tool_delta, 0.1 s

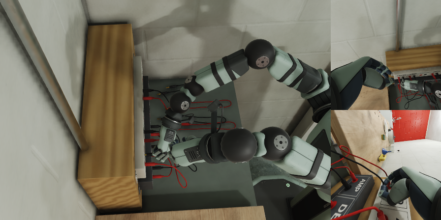R -38 1091 451, -54 82 -18, 6 -17 -98, 0, tips 15 32 90, 16 44 92, 6 37 58, -8 34 52. L 33 776 356, -8 79 60, 90 -20 39, 9, tips 13 -29 105, 18 -50 105, 3 -50 105, -10 -51 102. Base. Camera 1363, -1 87 50, 100 1 0

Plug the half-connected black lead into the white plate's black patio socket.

R494500501500500500501t501511494i502488492m500500497r500500498 L500500500500500500501t500500500i500499500m500500500r500499500
